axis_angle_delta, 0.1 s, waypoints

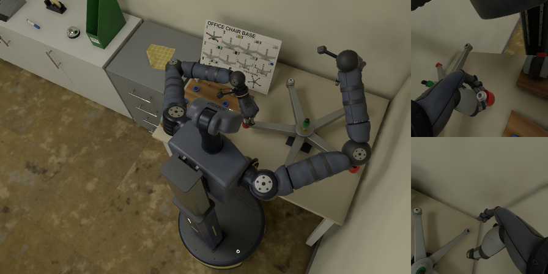R 616 -205 1179, 0 0 -100, 100 3 0, 79, tips 15 -1 124, 24 91 126, 6 95 125, -10 40 66, -21 39 60. L 352 78 889, 0 0 -100, 38 92 0, 22, tips 14 -28 124, 24 -63 125, 6 -66 125, -10 -43 56, -22 -42 50. Base. Camera -302 -423 2300, 29 37 -88, 65 -76 -11

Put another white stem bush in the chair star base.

right position: -0.6 2.5 -0.3; rotation: -0.02 0.02 -1.00 1.5; gripper: 6.7; thumb: 0.0 0.9 0.0; index: 0.0 -0.7 0.0; middle: 0.0 -0.8 0.0; ring: 0.0 0.0 0.0; little: 0.0 0.0 0.0
left position: 0.0 0.0 -0.1; rotation: 0.98 -0.22 0.00 0.1; gripper: 2.4; thumb: 0.0 0.1 -0.1; index: 0.0 -0.3 0.0; middle: 0.0 -0.3 0.0; ring: 0.0 0.0 0.0; little: 0.1 0.2 0.2
base: 0.0 0.0 0.0
